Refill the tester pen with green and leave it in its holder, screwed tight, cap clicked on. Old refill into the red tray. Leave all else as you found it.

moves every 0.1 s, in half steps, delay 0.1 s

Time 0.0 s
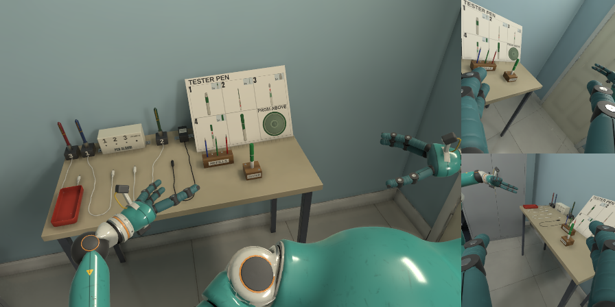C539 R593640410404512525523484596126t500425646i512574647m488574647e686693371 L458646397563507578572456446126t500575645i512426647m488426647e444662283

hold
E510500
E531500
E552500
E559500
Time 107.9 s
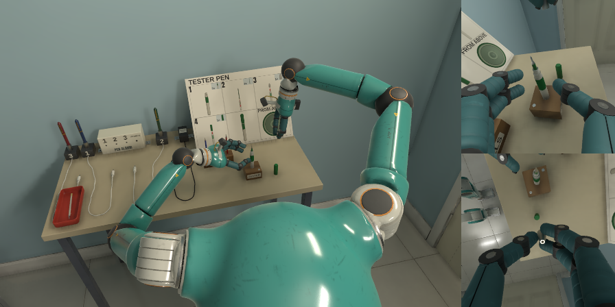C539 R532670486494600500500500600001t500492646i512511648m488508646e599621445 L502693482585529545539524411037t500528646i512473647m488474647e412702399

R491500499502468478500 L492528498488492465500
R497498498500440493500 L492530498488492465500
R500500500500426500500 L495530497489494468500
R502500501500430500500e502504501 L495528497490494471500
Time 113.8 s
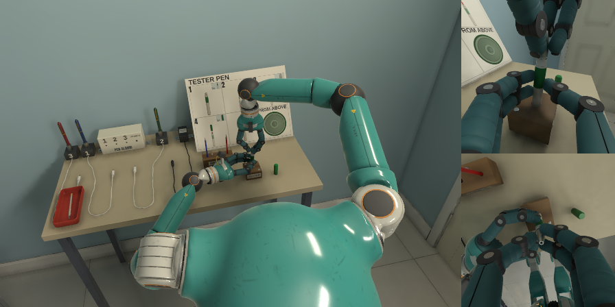C539 R509685486500600500594500467001t500490646i512510647m488508646e574620450 L509700485587507548548500412008t500514645i512489647m488488646e425716392

R503502502500606500500t500503500i500502500
R503502502500606500500t500504498
R505502503502606501500
R506502501503606499500
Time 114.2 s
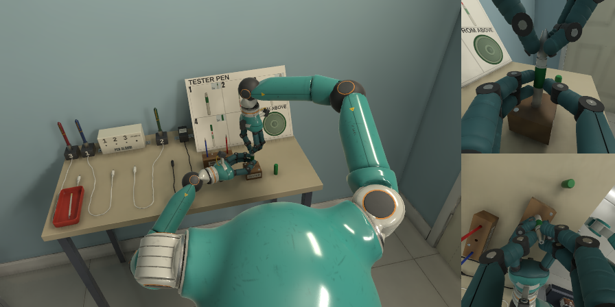C539 R510685486500600500551500414001t500491646i512511647m488508646e573616448 L509700485587507548548500412008t500514645i512489647m488488646e425716392

R504502500500608500500t500500499i500498499e493480491
R505502499500606500500t500499499i500496499
R505500499500606500500i500495498
R505500499500608500500t500500498i500495498
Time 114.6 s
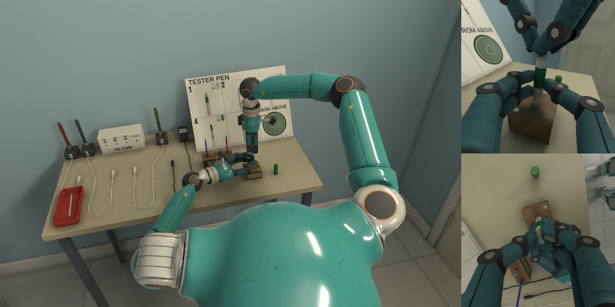C539 R510685486500600500472500404002t500489646i512510647m488507646e572612447 L509700485587507548548500412008t500514645i512489647m488488646e425716392

R504500498502608501500t500502498
R505500496503606499500t500504498i500499499e491476488
R504500498501606498500
R502500497500606500500
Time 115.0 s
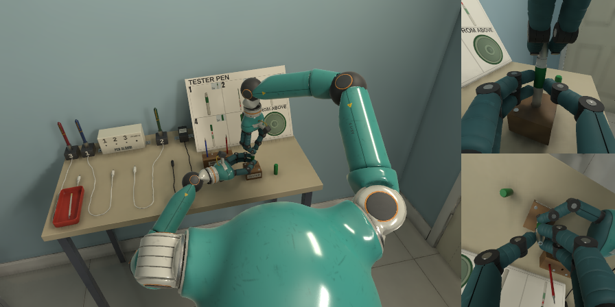C539 R511685486500600500411500454001t500490644i512507646m488509646e570608444 L509700485587507548548500412008t500514645i512489647m488488646e425716392

R502500497502600501500
R502500497502562501500
R501502498500520500500
hold
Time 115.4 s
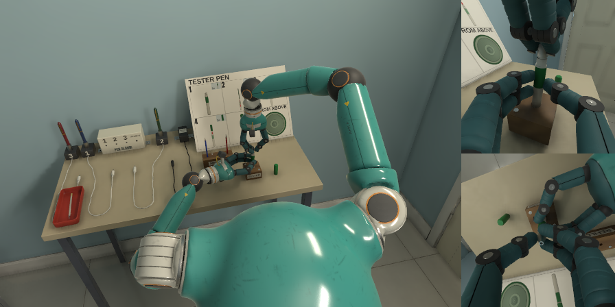C539 R511685485500600500401500510001t500491644i512508646m488510647e569605443 L509700485587507548548500412008t500514645i512489647m488488646e425716392

hold
R501500498500500500500t500500501i500501501m500498500
R501500498500494500500t500499500i500499500m500499500
R500502500498456499500t500498500i500501500m500501500
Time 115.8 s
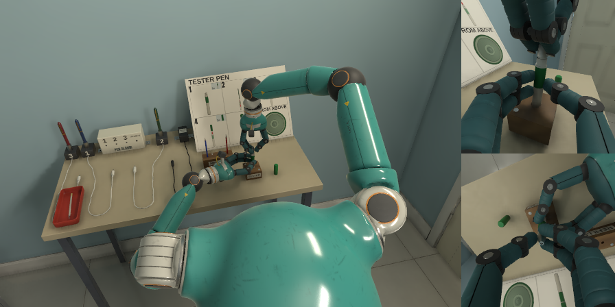C539 R511685485500600500400500509002t500491645i512509646m488510647e569605443 L509700485587507548548500412008t500514645i512489647m488488646e425716392

R499502502498414499500t500497499i500503499m500503499
R500502504498396499500t500496500i500504500m500504500e508518510
R498500503498394499500t500495500i500506500m500506500
R496500502498394499500t500496501i500506501m500506500
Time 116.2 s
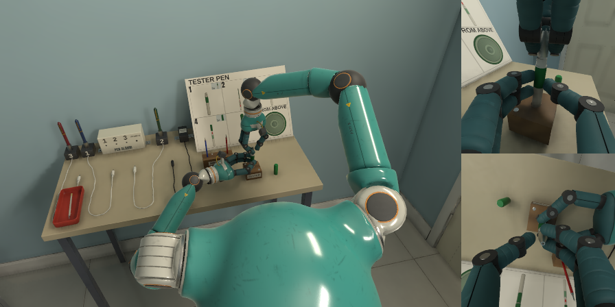C539 R511685486500600500419500441010t500486644i512513646m488514647e571609445 L509700485587507548548500413008t500514645i512489647m488488646e425716392

R496500502500396500500t500497501
R496500502500394500500t500498501m500502500
R496500500498394499500m500499500
R495500501498396499500t500499500e503516507
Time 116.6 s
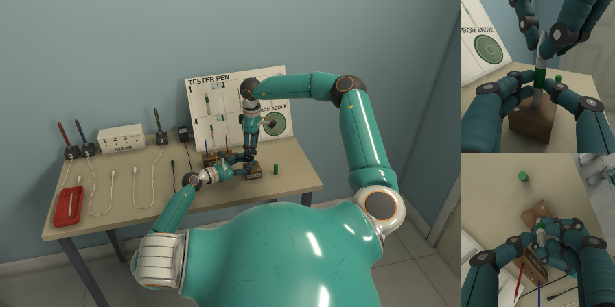C539 R511685486501600500485500401017t500484645i512517646m488518647e572614447 L509700485587507548548500413008t500514645i512489647m488488646e425716392

R496500500498396499500t500499500
R497500498500396500500
R497500498499394502500
R497500498498394499500e501512505
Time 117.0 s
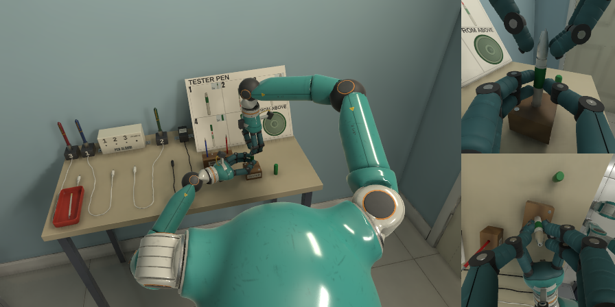C539 R510685486500600500560500420017t500483645i512517646m488517646e574618449 L509700485587507548548500413008t500514645i512489647m488488646e425716392

R497500498498394499500
R496500495498396499500
R499502497498394499500
R500500496500394500500
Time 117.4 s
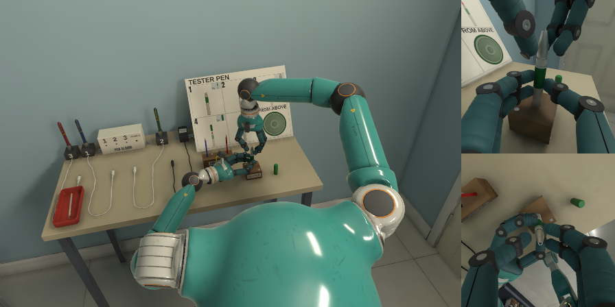C539 R509685485501600500599499489017t500483645i512517646m488516646e574621450 L509700485587507548548500413008t500514645i512489647m488488646e425716392

R500500496500396500500e505508503
R500500496498396499500
R502500497498396499500
R504500498498396499500
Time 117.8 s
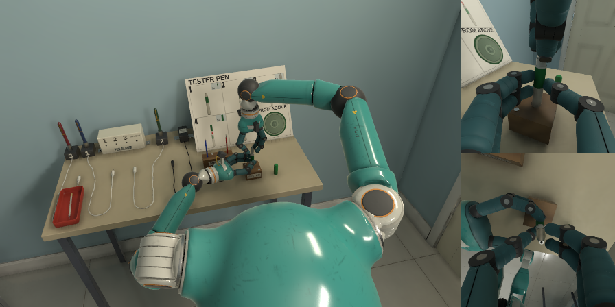C539 R509685485500600500578500562017t500483645i512517646m488516646e576623451 L509700485587507548548500413008t500514645i512489647m488488646e425716392

R504500498498394499500e505510503
R502500497498394499500
R503500499497394501500
R504500500497396501500
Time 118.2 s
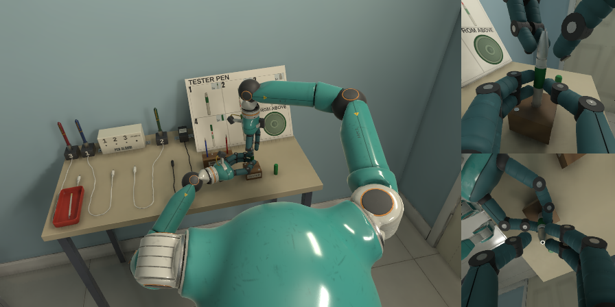C539 R510685484500600499499501600017t500483645i512517646m488516646e577626452 L509700485587507548548500413008t500514645i512489647m488488646e425716392

R504500500500396500500e506506501
R502500501500396500500
R503500502500402500500
R502502501498440499500
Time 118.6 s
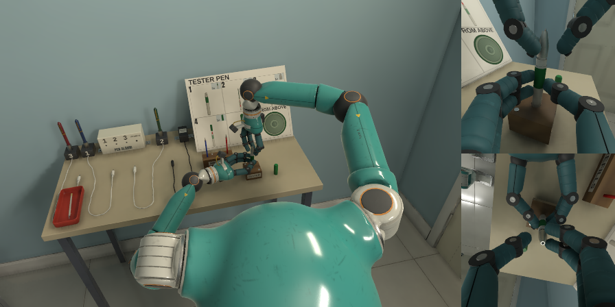C539 R511685484500600500437500578017t500483645i512517646m488516646e578628452 L509700485587507548548500413008t500514645i512489647m488488646e425716392

R502500501500478500500
R500500500500496500500
hold
Rt500504500i500496500m500496500
Rt500505500m500495500
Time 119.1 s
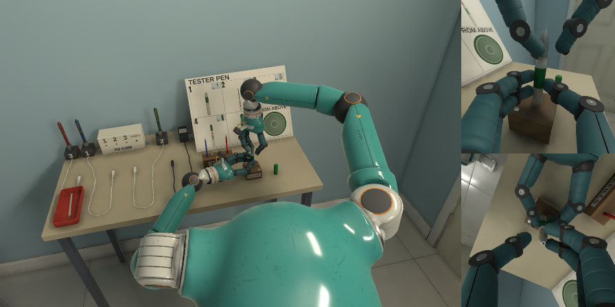C539 R511685484500600500430500571017t500483645i512517646m488516646e578629452 L509700485587507548548500413008t500514645i512489647m488488646e425716392

R498498499i500495500m500495500
Rt500505500i500495500m500495500
Rt500505500i500495500m500495500
R500500500t500505500i500495500m500497500
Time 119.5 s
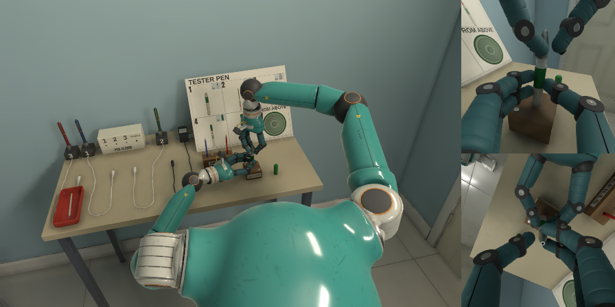C539 R511685484500600500430500571004t500490645i512511647m488512647e578629452 L509700485587507548548500412008t500514645i512489647m488488646e425716392

Rt500505500i500494500m500499499
Rt500500501i500494500
Rt500502498i500497498m500495498
Rt500505497i500497497m500492497
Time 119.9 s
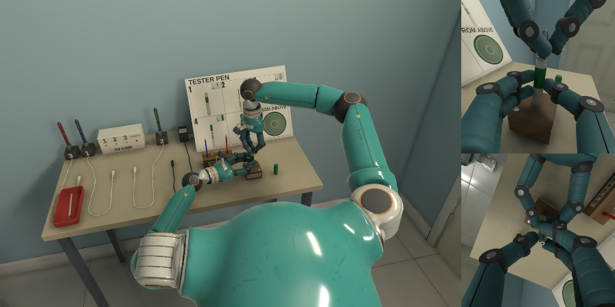C539 R511685484500600500430500571001t500492646i512507647m488512647e578629452 L509700485587507548548500412008t500514645i512489647m488488646e425716392

Ri500498498m500492498
Rt500505498
Ri500497499
hold
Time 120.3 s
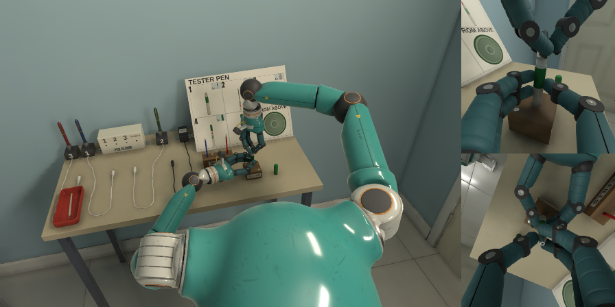C539 R511685484500600500430500571000t500493645i512508646m488510647e578629452 L509700485587507548548500412008t500514645i512489647m488488646e425716392

hold
Rt500505498
hold
Rm500493497
R500500500500508500500i500496499
R498500499500544500500
R497500498502584501500e498486499
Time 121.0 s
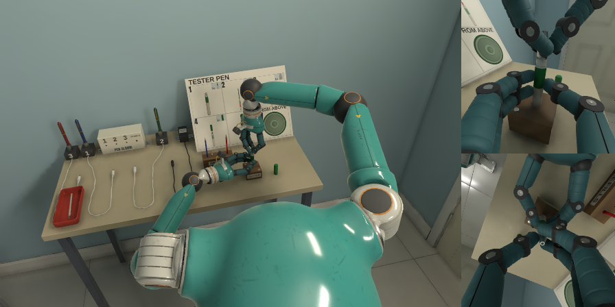C539 R511685484500600500448500586000t500493645i512507646m488510647e578628452 L509700485587507548548500412008t500514645i512489647m488488646e425716392

R497500498502600501500i500496498
R498500499500604500500t500506497
R497502501500606500500i500496498m500492497
R497500501502606501500e493484496
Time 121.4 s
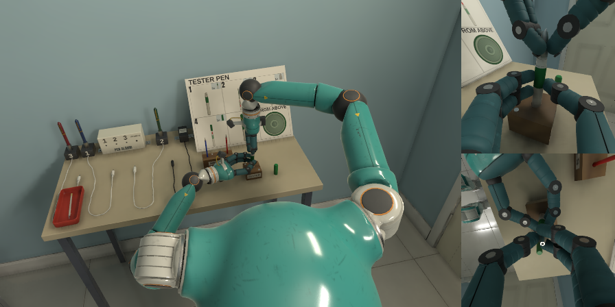C539 R510685484500600500514500599000t500493645i512506646m488510647e577626452 L509700485587507548548500412008t500514645i512489647m488488646e425716392

R497500501502606501500i500497499m500493498
R497500501500604500500m500493497
R498500503500604500500
R498502503502606501500
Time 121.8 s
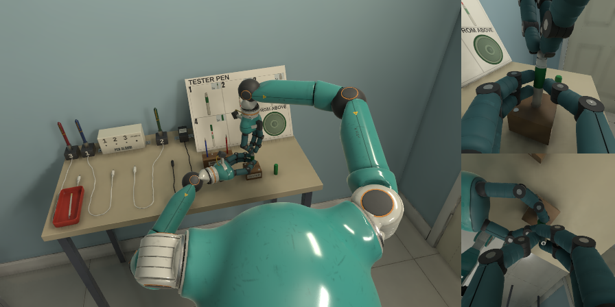C539 R509685485500600500581500558000t500493644i512504645m488507646e575623451 L509700485587507548548500412008t500514645i512489647m488488646e425717392

R498502503502606501500t500506498e494482494
R501500503500606500500
R501500503500606500500
R502502504500606500500
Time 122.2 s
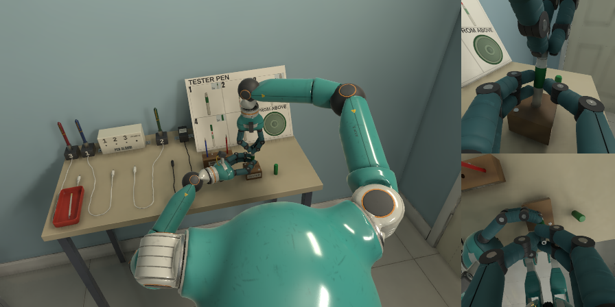C539 R509685486500600500598500482000t500494645i512504645m488506645e574620450 L509700485587507548548500412008t500514645i512489647m488488646e425716392

R503502502500606500500
R504502500501606498500
R505502499501604498500e495482492
R504502498502604501500
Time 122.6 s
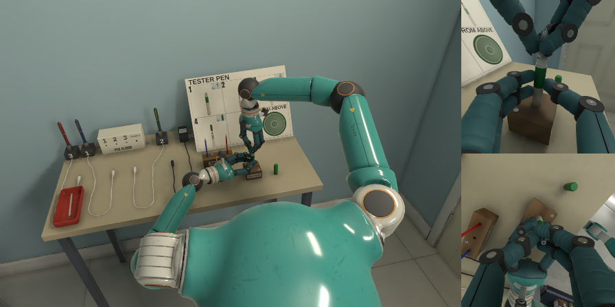C539 R510685487500600500548500412000t500493645i512503645m488505645e573617449 L509701485587507548548500412008t500514645i512489647m488488646e425716392

R504502498500606500500
R505502496500606500500
R505502496500604500500e496480491
R506502494500606500500
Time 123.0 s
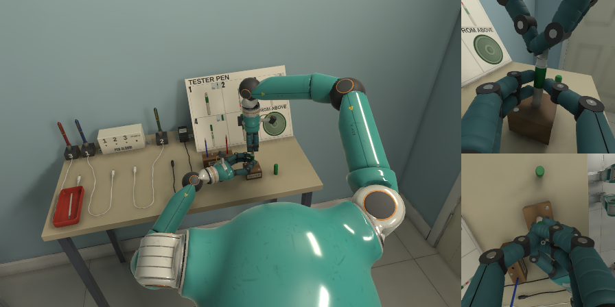C539 R510685487500600500480500402000t500493645i512503645m488504645e572614447 L509700485587507548548500412008t500514645i512489647m488488646e425716392

R504502493500606500500
R504502493500606500500
R504502493500606500500e491476488
R502502492502604501500
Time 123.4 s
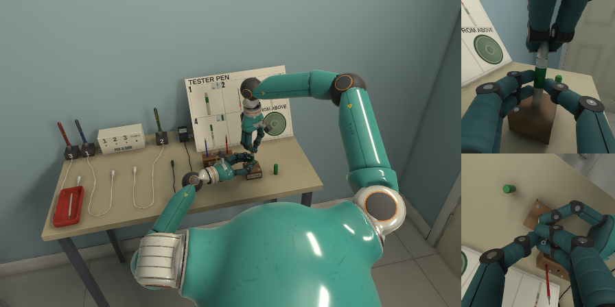C539 R511685486500600500410500456000t500494645i512504645m488504645e571609445 L509700485587507548548500413008t500514645i512489647m488488646e425716392

R501502491502604501500
R500502493500596500500
R500502496500560500500
R499502497500522500500i500498499
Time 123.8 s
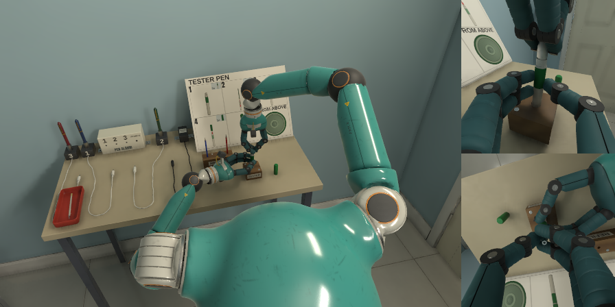C539 R511685485500600500401500510000t500495644i512504645m488504644e569605443 L509700485587507548549500413008t500514645i512489647m488488646e425716392

Rt500505498m500497500
R500502500
Rt500504498m500498500
Rt500500499i500502500m500502500
Rt500492500i500508501m500509501
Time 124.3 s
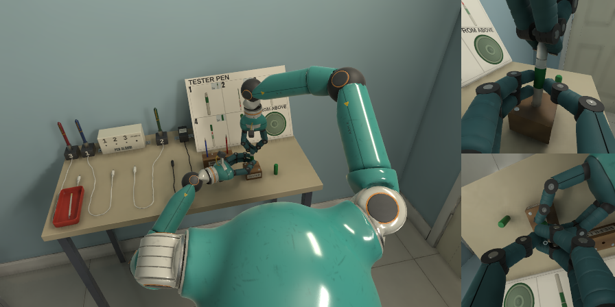C539 R511685485500600500401500511000t500496644i512504645m488503645e569605443 L509700485587507548548500413008t500514645i512489647m488488646e425716392

Rt500487501i500512502m500513502
Ri500512502m500513502
Rt500493501i500512502m500512502
Ri500511503m500512503
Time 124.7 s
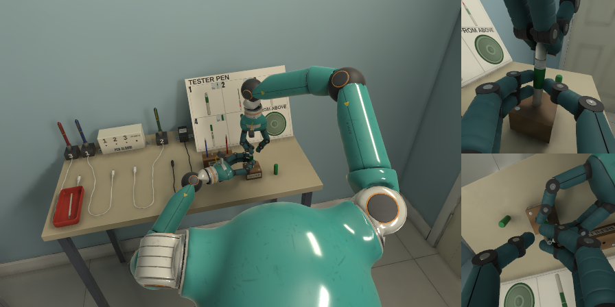C539 R512685485501600500401501511010t500483645i512511645m488510644e569605443 L508700485587507549549500413008t500513645i512489647m488488646e425716392

Ri500511503m500512503
R494500499500492500500i500512503m500513503
R493502500499454502500i500513503m500513504
R492502502499416502500m500513504
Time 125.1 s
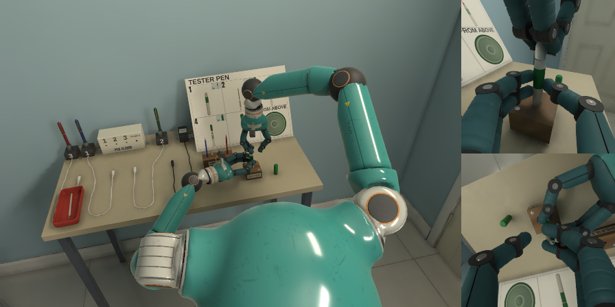C539 R512685485501600500400501505013t500482645i512513645m488512645e570606443 L508700485587507548549500413008t500513645i512489647m488488646e425716392

R489502503497396501500i500513503m500514504
R487502499498392499500i500512503m500515504
R489502496498390499500i500508503m500517505
R496502495498392499500i500499500e505516508
